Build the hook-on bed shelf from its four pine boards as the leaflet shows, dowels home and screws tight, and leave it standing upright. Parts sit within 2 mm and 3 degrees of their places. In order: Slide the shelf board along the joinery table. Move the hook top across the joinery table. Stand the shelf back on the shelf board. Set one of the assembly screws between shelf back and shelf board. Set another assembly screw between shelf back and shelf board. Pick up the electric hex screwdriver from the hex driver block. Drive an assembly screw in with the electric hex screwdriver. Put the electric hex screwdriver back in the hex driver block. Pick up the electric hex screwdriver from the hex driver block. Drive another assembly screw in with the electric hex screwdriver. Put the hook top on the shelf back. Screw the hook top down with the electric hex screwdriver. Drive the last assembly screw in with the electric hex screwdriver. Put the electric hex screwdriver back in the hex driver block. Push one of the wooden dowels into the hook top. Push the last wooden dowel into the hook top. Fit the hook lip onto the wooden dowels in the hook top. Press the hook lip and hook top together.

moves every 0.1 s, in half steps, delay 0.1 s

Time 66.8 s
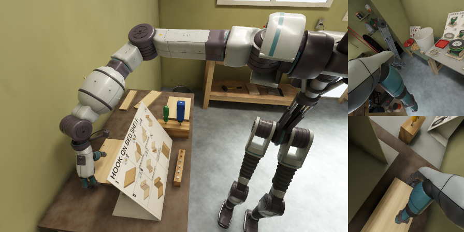C538 R417670366506589546490546412108t521494653i530622654m506623655e469554445 L589565214500600500541500591119t522514652i530370654m506370654e697571243

R507500562
R507500560i500498501m500498500
R507502554
R506502546e513492531
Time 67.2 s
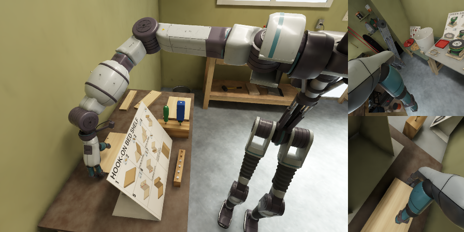C538 R418670377506589546489546412108t521494653i530622655m506622655e471550451 L589565214500600500541500591119t522514652i530370654m506370654e697571242

R505500534
R504500520
R501500510
hold
